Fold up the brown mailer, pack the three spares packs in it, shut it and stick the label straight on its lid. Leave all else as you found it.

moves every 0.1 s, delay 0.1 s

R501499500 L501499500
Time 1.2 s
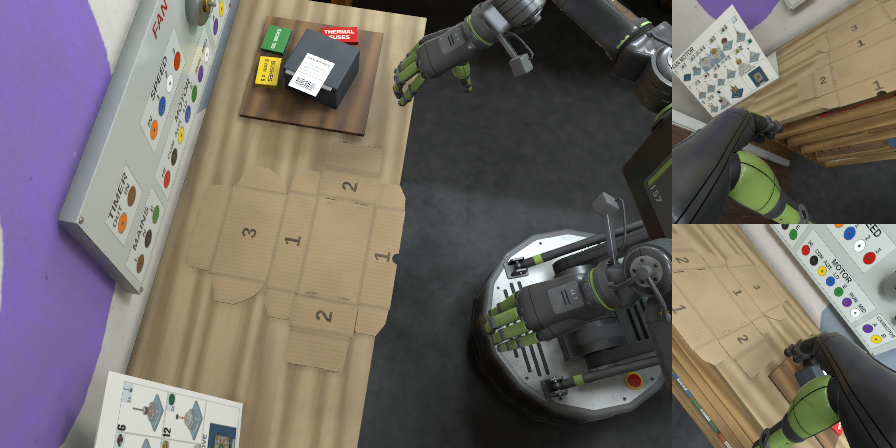C567 R544741420500600500402500481096t515488623i521606624m504606625r487607622l472604602e596732484 L570735318500600501598500519096t515512623i521394624m504394625r487393622l472396602e621707253

hold
L501500499
R501499499e502496502 Le500498498
Re503494503 Le500495498
Re504493503 Le500493498
Re505492504 Le500494498
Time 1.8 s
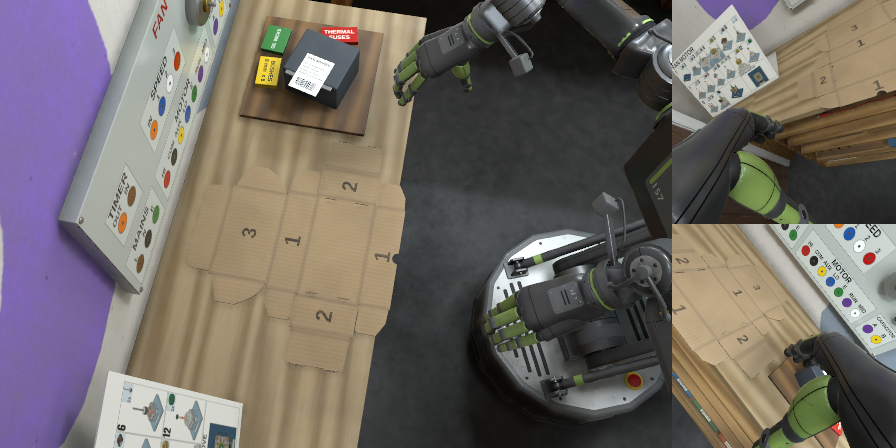C567 R544741419500600500402500481096t515488623i521606624m504606625r487607622l472604602e597730485 L570735318500600500598500519096t515512623i521394624m504394625r487393622l472396602e621705253

Re506490504 L502500500e500493498
R502500500e506489504 Le499492497
Re507487505 Le499490497
Re507485505 Le499489497
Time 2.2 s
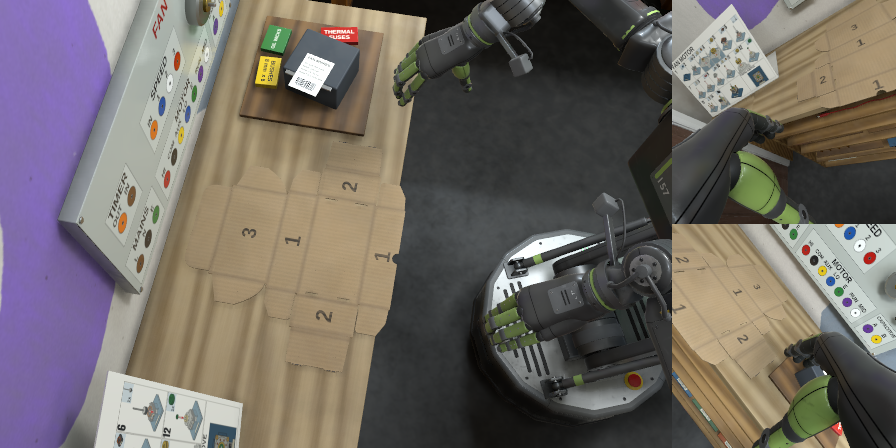C567 R544741420500600500402500481096t515488623i521606624m504606625r487607622l472604602e599725487 L570735318500600500598500520096t515512623i521394624m504394625r487393622l472396602e620701251

Re507485504 Le499490497
Re507484504 Le499489497
Re507483504 Le499489497
Re506482504 L502499500e499488498
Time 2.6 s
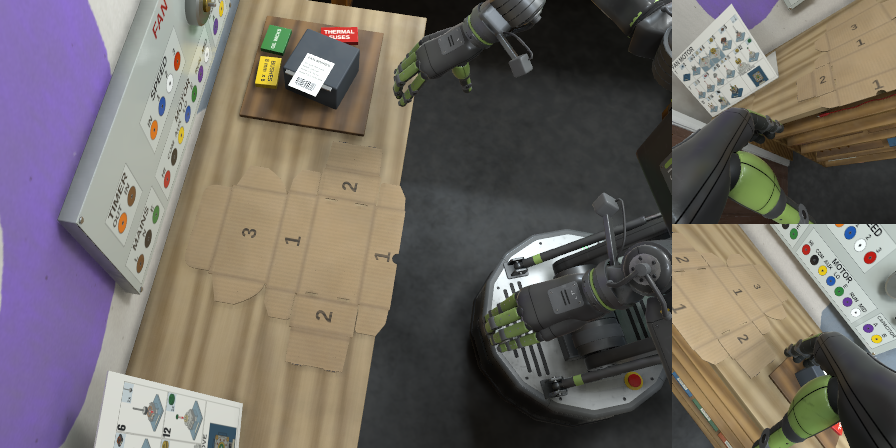C567 R544742419500600500402500481096t515488623i521606624m504606625r487607622l472604602e602718489 L570735318500600500598500520096t515512623i521394624m504394625r487393622l472396602e620696250

Re505484503 L502499500e499489498
Re505485503 Le499490498
Re504485502 Le499491498
Re504485502 L501498499501500500500e500491498
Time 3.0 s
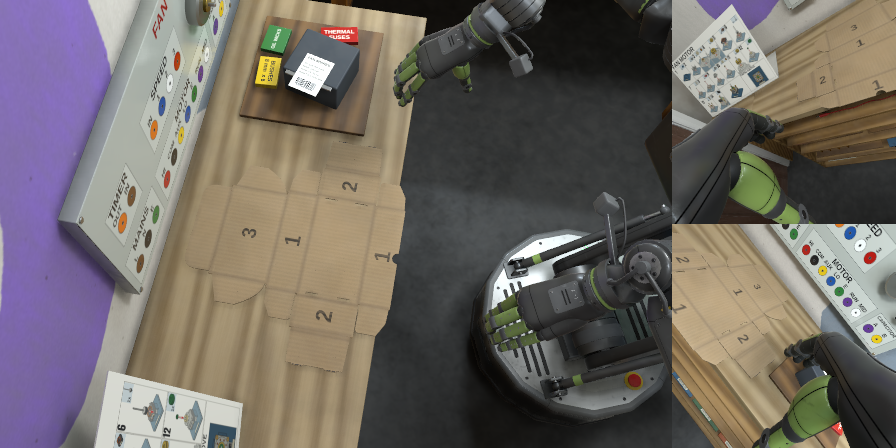C567 R544742420500600500402500481096t515488623i521606624m504606625r487607622l472604602e605711490 L570735318500600500598500520096t515512623i521394624m504394625r487393622l472396602e619692250

Re503484502 Le500491498
Re503485501 Le499491499
R501498500e503485501 L502499500e498491500
Re502487501 Le499491500
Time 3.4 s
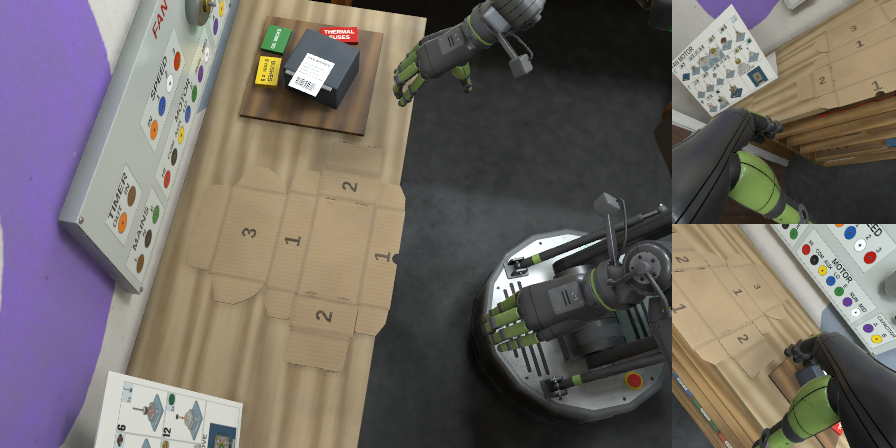C567 R544742419500600500402500481096t515488623i521606624m504606625r487607622l472604602e606704491 L570735318500600501598500520096t515512623i521394624m504394625r487393622l472396602e619688249

Re501490500 Le499494500
Re500494500 Le499496500
Re500495500 Le499496500
hold
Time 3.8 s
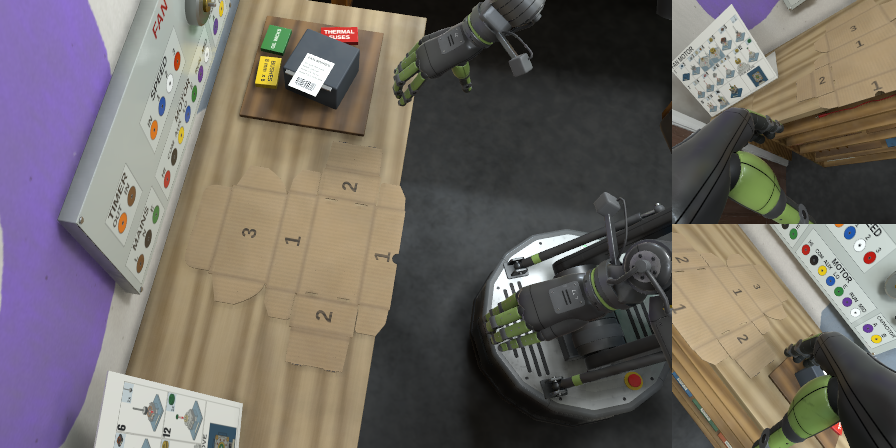C567 R544742420500600500402500481096t515488623i521606624m504606625r487607622l472604602e607701491 L570735318500600501598500520096t515512623i521394624m504394625r487393622l472396602e619686249

hold
hold
hold
hold
B503503494
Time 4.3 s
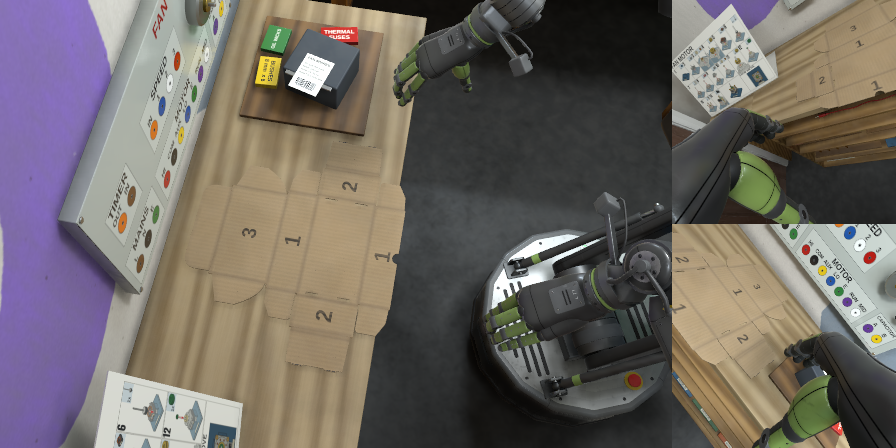C567 R544742420500600499402500481096t515488623i521606624m504606625r487607622l472604602e607701491 L570735318500600501598500520096t515512623i521394624m504394625r487393622l472396602e619686249

B509508482
B517515467
B524521453
B530526443
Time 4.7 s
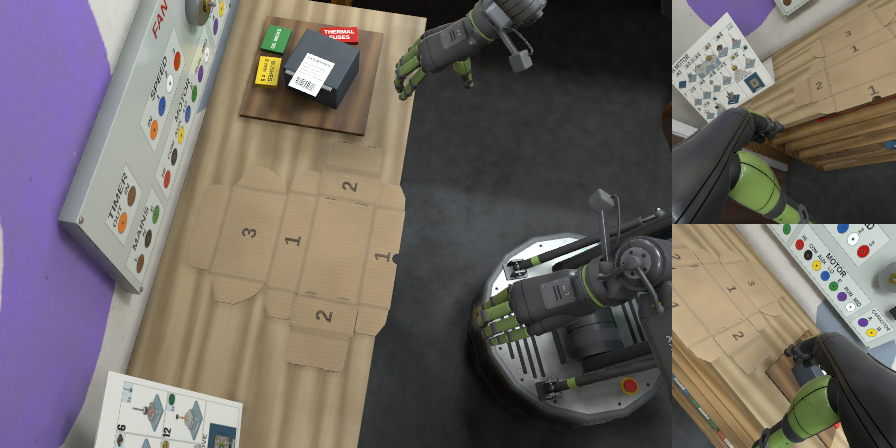C567 R544741423500600499401500488096t515488623i521606624m504606625r487607622l472604602e612701489 L563735320500600500599500513096t515512623i521394624m504394625r487393622l472396602e604686247

B535530434
B538532429
B539532427
B538531428
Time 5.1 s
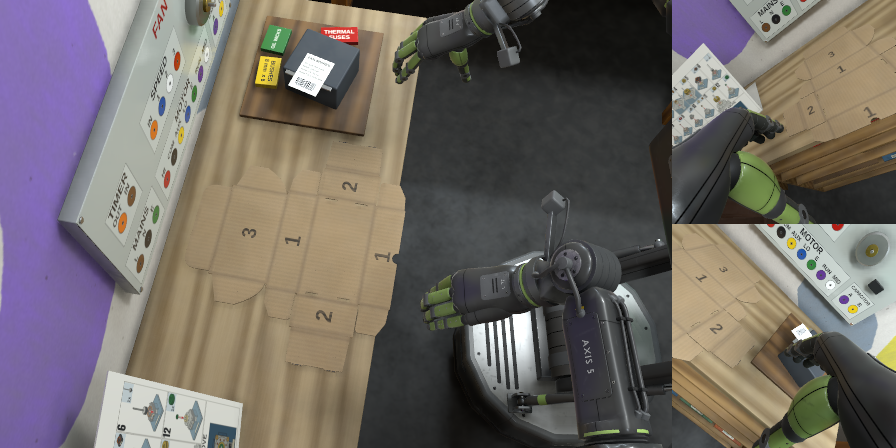C567 R543741430500600500400500508096t515488623i521606624m504606625r487607622l472604602e624701481 L541735325500600501600500493096t515512623i521394624m504394625r487393622l472396602e566686247

B535529433
B531526441
B525522452
B518516465
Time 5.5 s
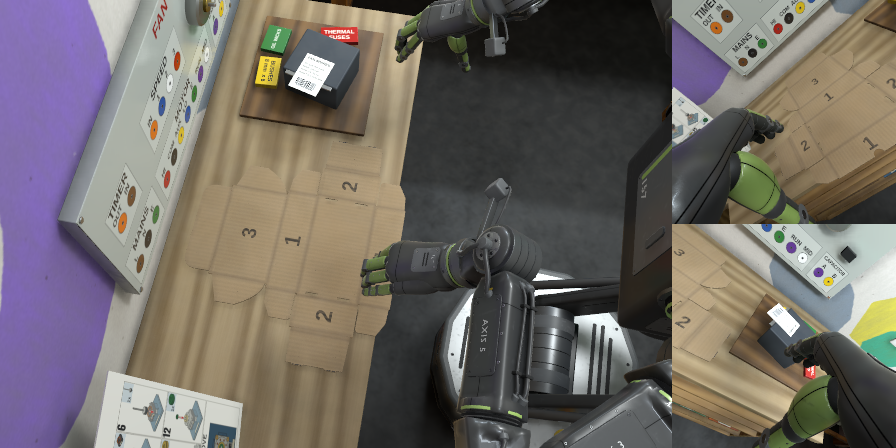C567 R544741438500600500404500527096t515488623i521606624m504606625r487607622l472604602e634701473 L522735336501600501597500474096t515512623i521394624m504394625r487393622l472396602e533686253

B510509480
hold
hold
L503498501
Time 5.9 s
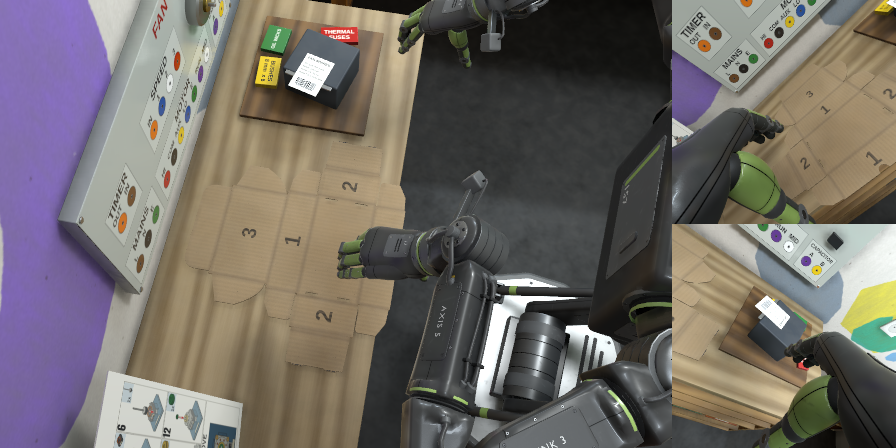C567 R545741440500600500405500532096t515488623i521606624m504606625r487607622l472604602e636701472 L518735339501600501595500469096t515512623i521394624m504394625r487393622l472396602e527685255

hold
hold
hold
hold
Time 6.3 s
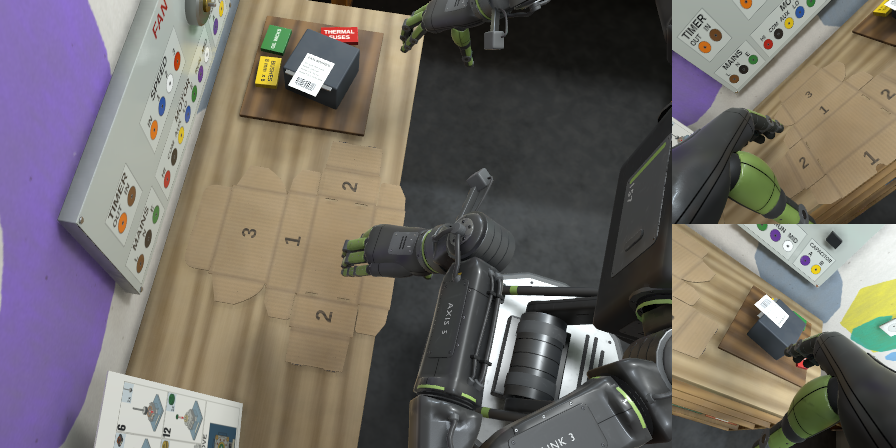C567 R545741440500600499405500531096t515488623i521606624m504606625r487607622l472604602e635701472 L519735339501600501595500469096t515512623i521394624m504394625r487393622l472396602e527686255

hold
hold
hold
hold
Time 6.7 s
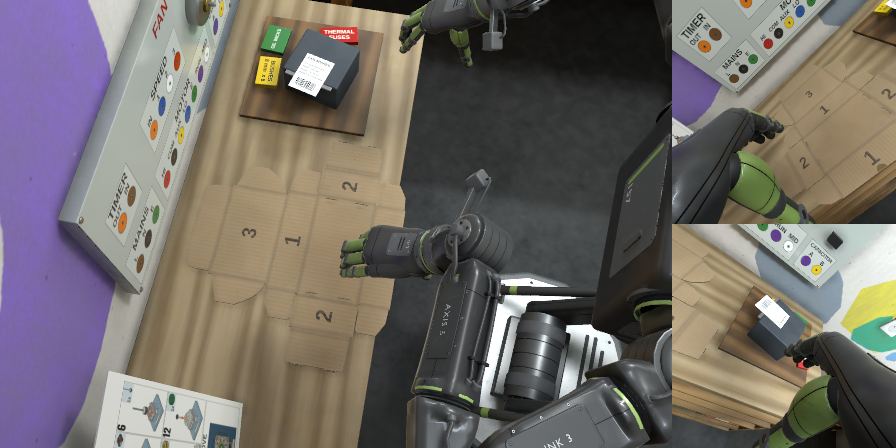C567 R545741440500600499405500531096t515488623i521606624m504606625r487607622l472604602e635701472 L519735339500600501595500469096t515512623i521394624m504394625r487393622l472396602e527686255

R500500496498500500500
R499501491495500501500
R498501484491501501500
R497501477486501501500
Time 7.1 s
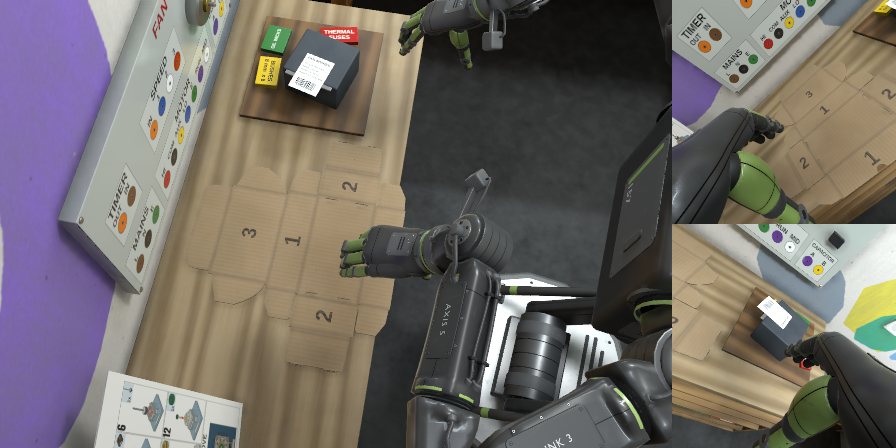C567 R545742438499600494405501532096t515488623i521606624m504606625r487607622l472604602e635701472 L518735339500600501595500469096t515512623i521394624m504394625r487393622l472396602e527686255

R496501471482502501500
R496500465477503501500
R496498459472504501500
R495493456468505500500e495502499
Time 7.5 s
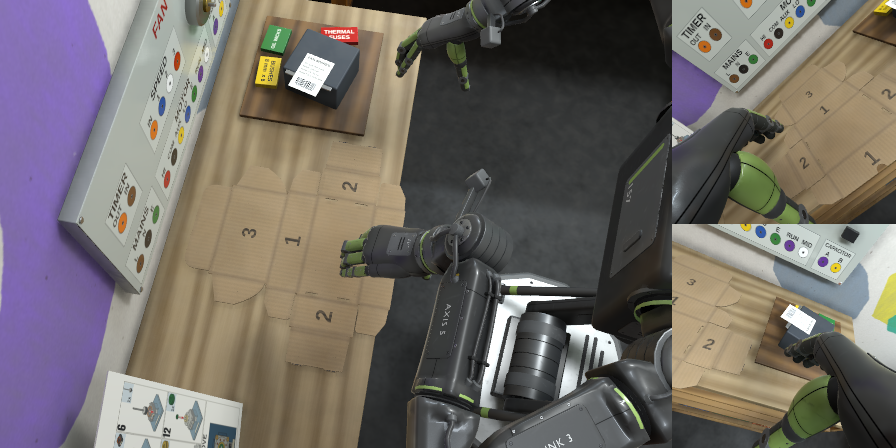C567 R543742424497594465406510533096t515488623i521606624m504606625r487607622l472604602e633704471 L518735339500600501595500469096t515512623i521394624m504394625r487393622l472396602e527686255

R495488453464507498500
R494481453460509496500
R493475454456511494500
R491469459452513491500e494508498
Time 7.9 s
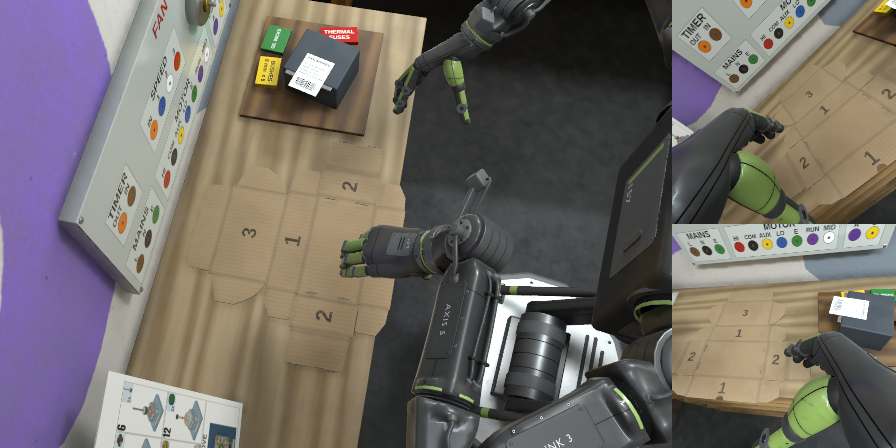C567 R540735402494562421411532532096t515488623i521606624m504606625r487607622l472604602e631706471 L518735339500600501595500469096t515512623i521394624m504394625r487393622l472396602e527686255

R488463466449515488500e494508498
R484459475446517485500e494510498
R480459487443518482500e494512497
R476461501441520479500
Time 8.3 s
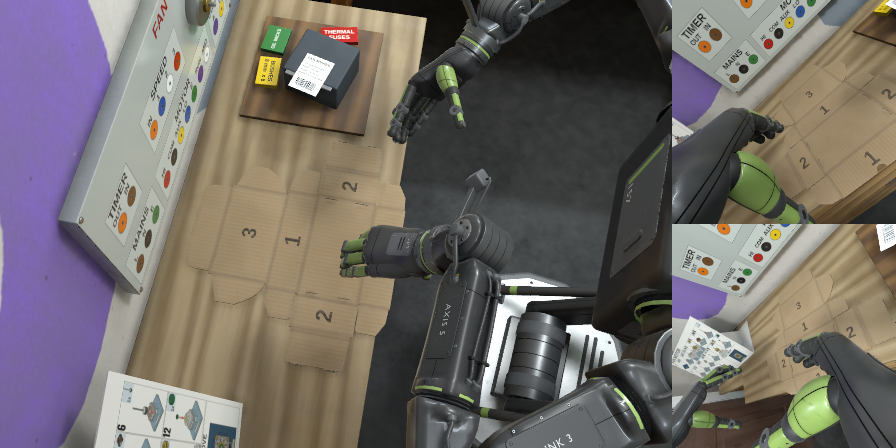C567 R533717389477493403427567512096t515488623i521606624m504606625r487607622l472604602e628710470 L518735339501600501595500469096t515512623i521394624m504394625r487393622l472396602e527686255

R471467516440521476500
R469479528438522474500
R468494539438523472500
R470511546437524471500
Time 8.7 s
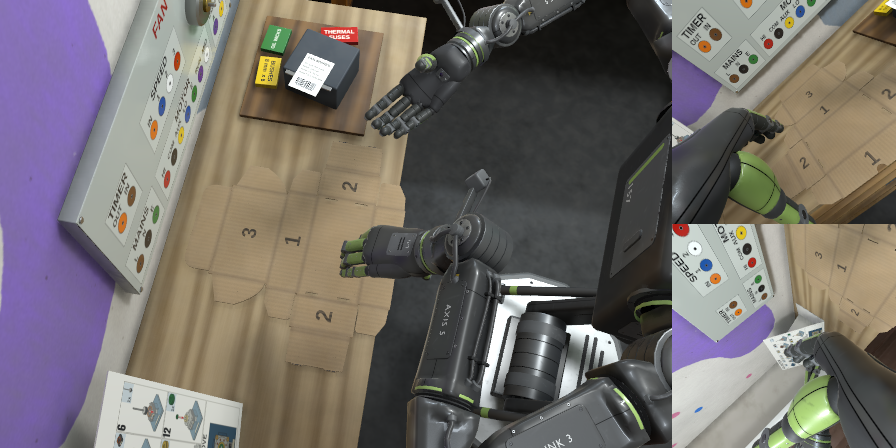C567 R519703399438438452451578461096t515488623i521606624m504606625r487607622l472604602e626716468 L518735339500600501595500469096t515512623i521394624m504394625r487393622l472396602e527686255

R474528550438525470500
R482547550438527469500
R492562546440529468500
R503572538443530469500
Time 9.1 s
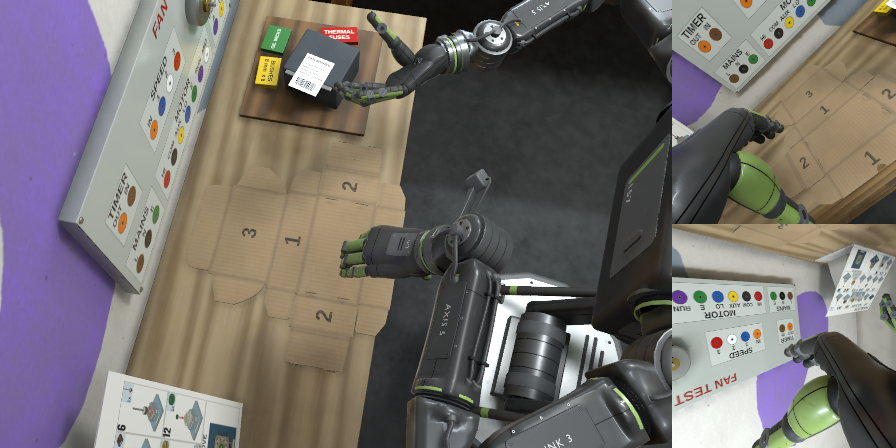C567 R507720424411468534455540420096t515488623i521606624m504606625r487607622l472604602e625722466 L518735339500600501595500469096t515512623i521394624m504394625r487393622l472396602e527686255

R510571527449530471500
R509558513456526474500
R503538501464520479500
R498523491469515482500
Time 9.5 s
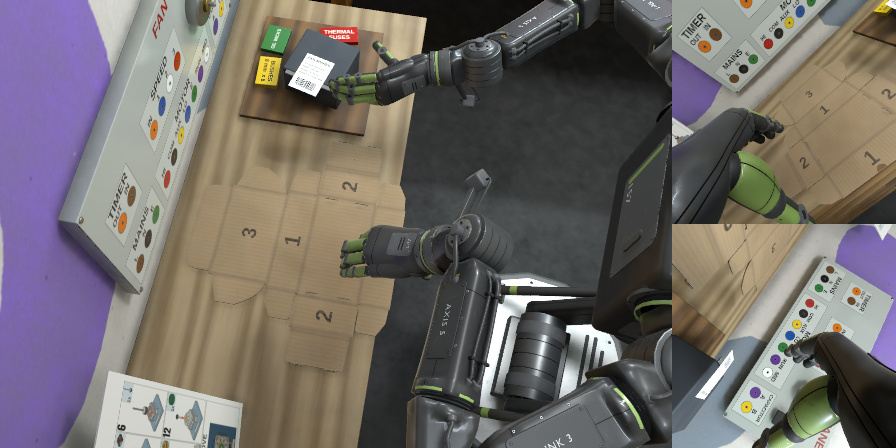C567 R511750435434539564432505427096t515488623i521606624m504606625r487607622l472604602e621728462 L519735339500600501595500469096t515512623i521394624m504394625r487393622l472396602e527686255

R497517484472511483500
R498512479474509484500
R500508476475507485500e480507490
R501503473476505486500e481508489
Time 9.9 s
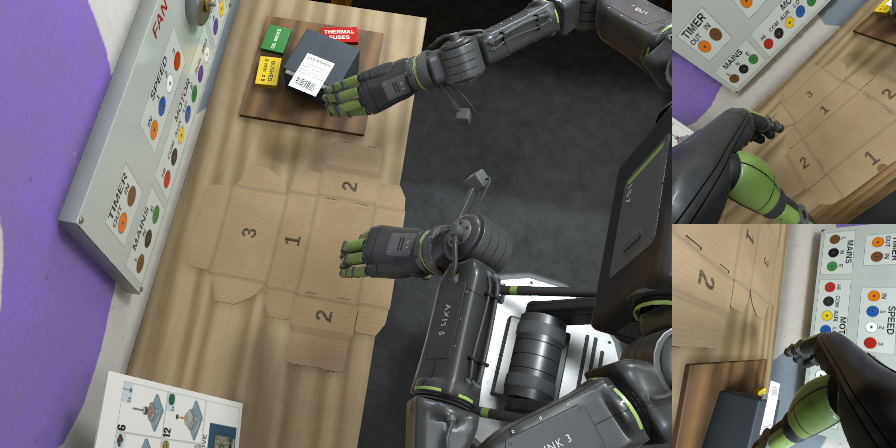C567 R510759427458577549421496439096t515488623i521606624m504606625r487607622l472604602e612731459 L518735339500600501595500469096t515512623i521394624m504394625r487393622l472396602e527686255

R501498472478503487500e481505490
R500494473480502488500e482502491
R501492473482501489500
R502490474484500491500
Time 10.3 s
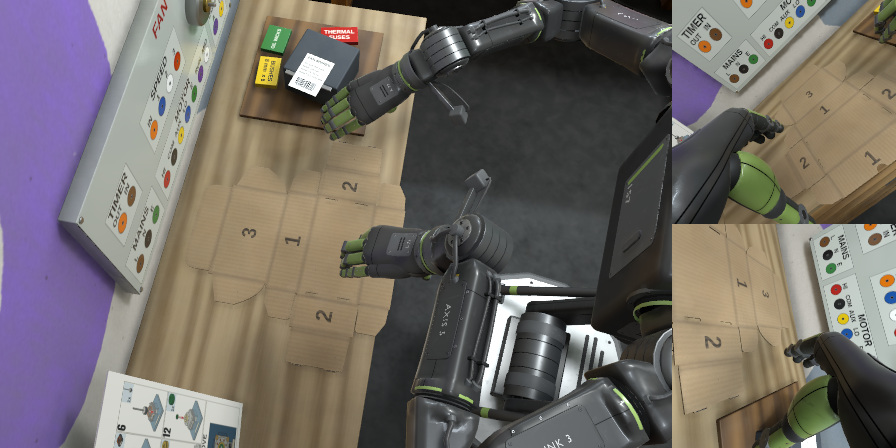C567 R511759415477595522417493444096t515488623i521606624m504606625r487607622l472604602e604732455 L518735339500600501595500469096t515512623i521394624m504394625r487393622l472396602e527685255

R503490477486499492500
R503489480488499493500
R503490483490499494500
R503492487492499495500
